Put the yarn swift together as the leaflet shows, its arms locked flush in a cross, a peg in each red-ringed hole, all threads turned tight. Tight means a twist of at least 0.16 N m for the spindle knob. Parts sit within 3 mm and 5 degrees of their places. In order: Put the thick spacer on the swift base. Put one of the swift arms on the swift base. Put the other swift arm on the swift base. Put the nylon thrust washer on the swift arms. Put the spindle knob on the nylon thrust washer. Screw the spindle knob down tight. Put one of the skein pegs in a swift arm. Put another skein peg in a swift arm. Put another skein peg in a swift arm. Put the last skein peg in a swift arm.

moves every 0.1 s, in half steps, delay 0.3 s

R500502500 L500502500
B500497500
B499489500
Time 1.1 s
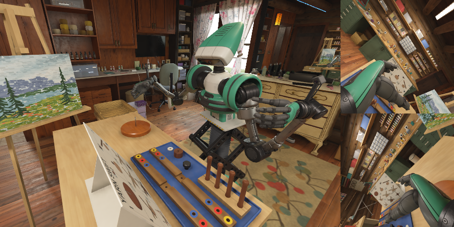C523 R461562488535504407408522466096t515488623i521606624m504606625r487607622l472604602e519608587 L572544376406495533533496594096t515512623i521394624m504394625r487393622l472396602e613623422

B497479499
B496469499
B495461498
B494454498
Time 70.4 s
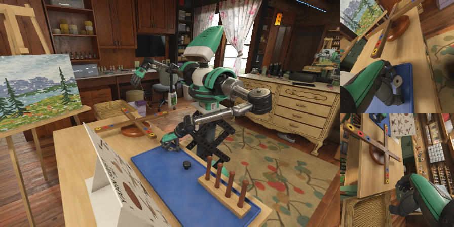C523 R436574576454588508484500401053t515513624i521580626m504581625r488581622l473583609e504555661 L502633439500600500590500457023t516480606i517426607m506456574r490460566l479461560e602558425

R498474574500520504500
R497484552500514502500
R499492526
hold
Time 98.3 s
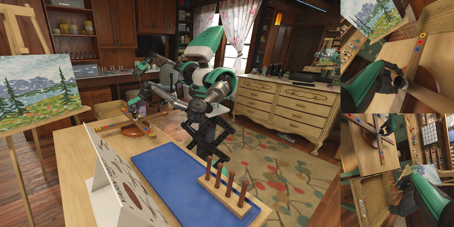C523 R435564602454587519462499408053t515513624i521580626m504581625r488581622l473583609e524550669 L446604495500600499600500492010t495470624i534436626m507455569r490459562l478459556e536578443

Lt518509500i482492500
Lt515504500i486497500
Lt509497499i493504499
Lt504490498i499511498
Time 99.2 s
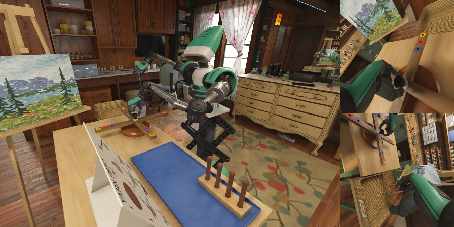C523 R435564602454587519462499408053t515513624i521580626m504581625r488581622l473583609e524550669 L446604495500600499600500491020t514477624i515429625m507455569r490459562l478459556e536578442

Lt494486498i507513497
Lt494485498i506514497
Lt496484499i505515498
Lt498484499i503515497
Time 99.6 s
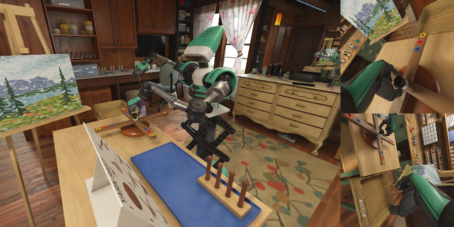C523 R435564602454587519462499408053t515513624i521580626m504581625r488581622l473583609e524550669 L446604495500600499600500492019t509476624i520430625m507455569r490459562l478459556e536578443

Lt500485499i500515497
Lt496498500i503503500
Lt496501500i504499500
Lt497503500i503498500
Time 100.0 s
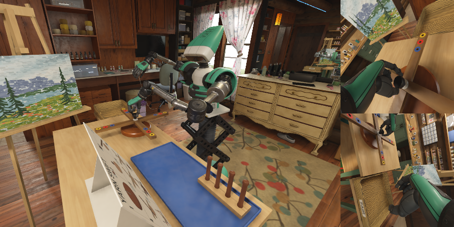C523 R435564602454587519462499408053t515513624i521580626m504581625r488581622l473583609e524550669 L446604495500600499600500492010t498470624i531435626m507455569r490459562l478459556e536578443

Lt502506500i497495500
Lt510509500i489491500
Lt517509500i483491500
Lt517507500i484494500
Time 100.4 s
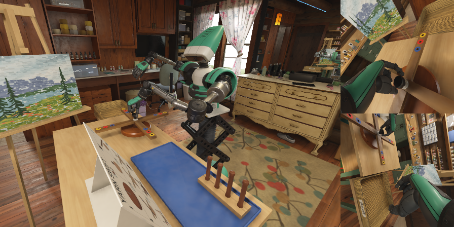C523 R435564602454587519462499408053t515513624i521580626m504581625r488581622l473583609e524550669 L446604495500600499600500492011t494471624i535435626m507455569r490459562l478459556e536578443

Lt511500499i490501499
Lt505493499i496508499
Lt502487498i500513498
Lt499488498i502512498
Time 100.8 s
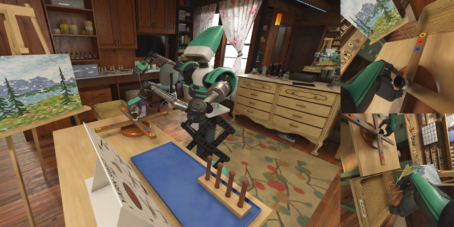C523 R435564602454587519462499408053t515513624i521580626m504581625r488581622l473583609e524550669 L446604495500600499600500491025t512480625i517425626m507455569r490459562l478459556e536578443

Lt498489498
Lt497489498i504511498
Lt496488498i505512498
Lt495487498i506513497
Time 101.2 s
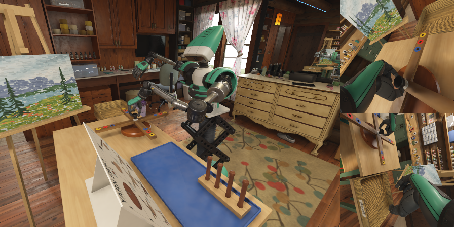C523 R435564602454587519462499408053t515513624i521580626m504581625r488581622l473583609e524550669 L446604495500600499600500491020t514477624i515429625m507455569r490459562l478459556e536578443

Lt495486498i506514497
Lt495485499i505515497
Lt497484499i503515497
Lt499485499i501514497
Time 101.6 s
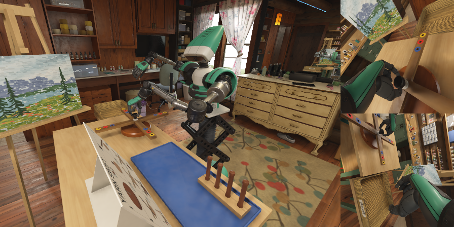C523 R435564602454587519462499408053t515513624i521580626m504581625r488581622l473583609e524550669 L446604495500600499600500492018t507475624i522430626m507455569r490459562l478459556e536578443

Lt496496500i503504500
Lt495500500i503501500
Lt495502499i503499500
Lt500504500i500497500
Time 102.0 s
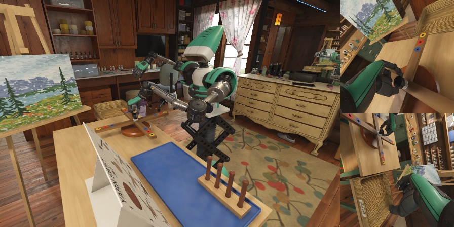C523 R435564602454587519462499408053t515513624i521580626m504581625r488581622l473583609e524550669 L446604495500600499600500492009t498469624i532436625m507455569r490459562l478459556e536578443

Lt507508500i493492500
Lt515510501i485491500
Lt518508500i482493500
Lt514503500i488498500
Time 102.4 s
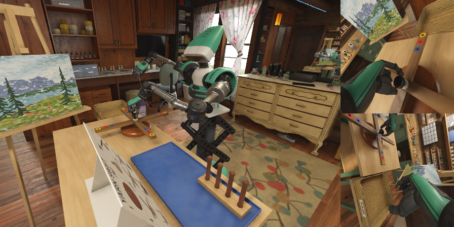C523 R435564602454587519462499408053t515513624i521580626m504581625r488581622l473583609e524550669 L446604495500600499600500492012t494472624i534434626m507455569r490459562l478459556e536578443

Lt507495499i494505499
Lt503489498i499511498
Lt501487498i500513498
Lt498489498i502512498
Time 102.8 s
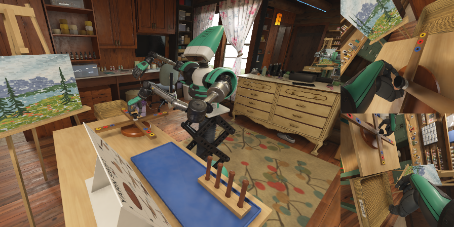C523 R435564602454587519462499408053t515513624i521580626m504581625r488581622l473583609e524550669 L446604495500600499600500491024t513480625i516426626m507455569r490459562l478459556e536578443

Lt497489498i503511498
Lt496488498i505512498
Lt495487498i506512497
Lt494486498i506513497
Lt495485498i506514497
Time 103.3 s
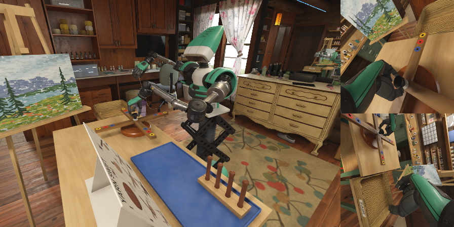C523 R435564602454587519462499408053t515513624i521580626m504581625r488581622l473583609e524550669 L446604495500600499600500491019t513477624i515429625m507455569r490459562l478459556e536578443

Lt496484499i504515498
Lt498484499i502515498
Li499514497
Lt495498499i503503499
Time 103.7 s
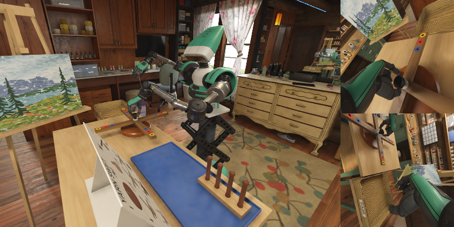C523 R435564602454587519462499408053t515513624i521580626m504581625r488581622l473583609e524550669 L446604495500600499600500492016t504474624i525431625m507455569r490459562l478459556e536578443

Lt494502499i504500499
Lt497503500i503498500
Lt504507500i497494500
Lt513509500i488491500
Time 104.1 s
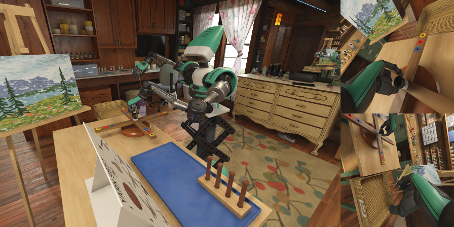C523 R435564602454587519462499408053t515513624i521580626m504581625r488581622l473583609e524550669 L446604495500600499600500492008t497469624i532436626m507455569r490459562l478459556e536578443

Lt518509500i482491500
Lt516505500i485496500
Lt509499499i491503499
Lt504491499i497510499
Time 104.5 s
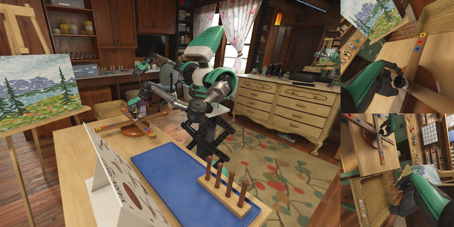C523 R435564602454587519462499408053t515513624i521580626m504581625r488581622l473583609e524550669 L446604495500600499600500492017t499475625i530430626m507455569r490459562l478459556e536578442

Lt502488498i500513498
Lt499489498i502512498
Lt498489498
Lt496489498i504512498
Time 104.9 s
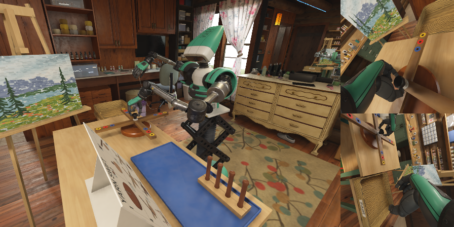C523 R435564602454587519462499408053t515513624i521580626m504581625r488581622l473583609e524550669 L446604495500600499600500491021t514478624i515428625m507455569r490459562l478459556e536578443

Lt495488498i505512497
Lt494487498i506513497
Lt494485498i506514497
Lt496484499i505515498
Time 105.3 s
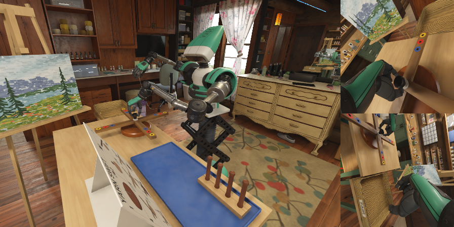C523 R435564602454587519462499408053t515513624i521580626m504581625r488581622l473583609e524550669 L446604495500600499600500492019t512477624i516429625m507455569r490459562l478459556e536578443

Lt498484499i504515497
Lt500485499i501515497
Lt496497500i503504500
Lt495501500i503500500
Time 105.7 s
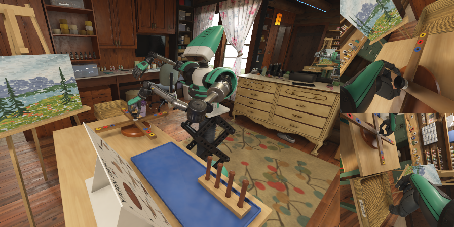C523 R435564602454587519462499408053t515513624i521580626m504581625r488581622l473583609e524550669 L446604495500600499600500492014t502473624i527432626m507455569r490459562l478459556e536578443

Lt496502500i503498500
Lt501505500i499495499
L500504500t509508500i491492499
Lt516510500i484491500
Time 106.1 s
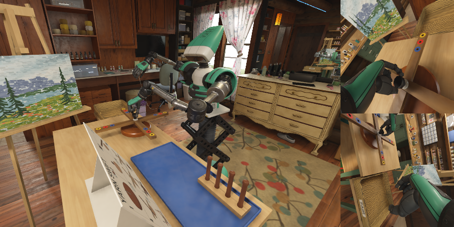C523 R435564602454587519462499408053t515513624i521580626m504581625r488581622l473583609e524550669 L446604495500600499600500492009t495470624i533436626m507455569r490459562l478459556e536578443

Lt518508499i483493500
Lt513502499i489500500
Lt506494499i495507499
Lt502488499i499512499
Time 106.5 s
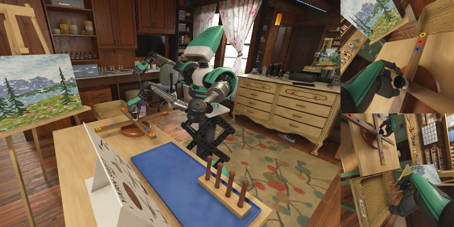C523 R435564602454587519462499408053t515513624i521580626m504581625r488581622l473583609e524550669 L446604495500600499600500492020t502477625i526428625m507455569r490459562l478459556e536578443

Lt498488498i501512498
Li502511498
Lt497489498i504511498
Lt496488499i505512498
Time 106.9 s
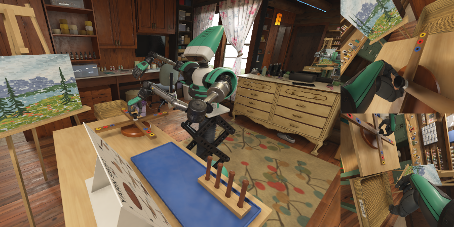C523 R435564602454587519462499408053t515513624i521580626m504581625r488581622l473583609e524550669 L446604495500600499600500491020t514477624i515429625m507455569r490459562l478459556e536578443

Lt495487498i506512497
Lt494486498i506513497
Lt495485498i505514497
Lt497484499i504515498
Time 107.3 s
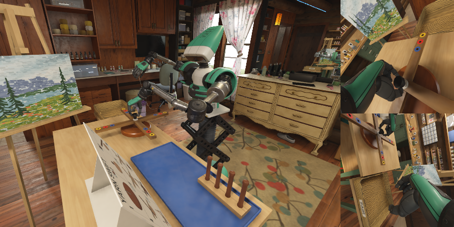C523 R435564602454587519462499408053t515513624i521580626m504581625r488581622l473583609e524550669 L446604495500600499600500492019t511477624i518430626m507455569r490459562l478459556e536578443

Lt499484499
Lt495495500i504504500
Lt495499500i503501500
Lt495501499i504499499
